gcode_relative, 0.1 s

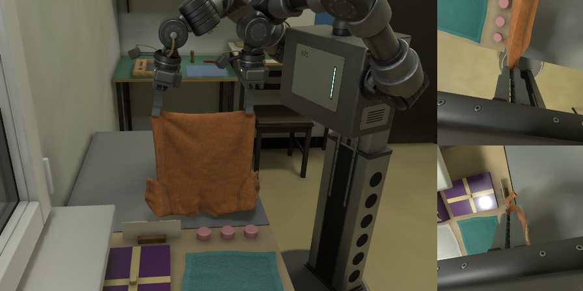R 655 -20 379, 23 -5 -97, -37 -93 -3, 3. L 425 71 381, 0 1 -100, -37 -93 -1, 4. Base. Camera 1012 947 770, -45 -78 -43, -88 48 3

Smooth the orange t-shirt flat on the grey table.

T1 G91 G1 X-1.0 Y-3.3 Z-11.1 A0.4 B0.1 C0.0 S0.1
T2 G91 G1 X-0.2 Y-1.9 Z-11.1 A-0.2 B0.1 C-0.3 S6.2
